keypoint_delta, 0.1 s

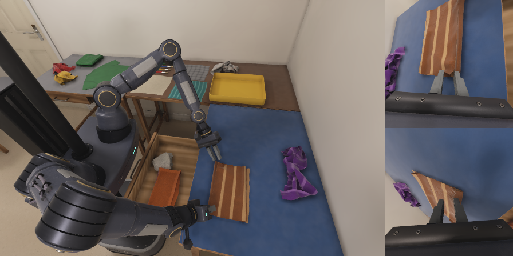R 34 749 270, 60 69 41, -80 58 18, 21. L 83 742 508, 39 72 -58, -80 57 18, 21. Base. Camera 1589, -3 72 69, 100 5 0

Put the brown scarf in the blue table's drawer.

R485495507506502488495510491 L485495501497509510509502508
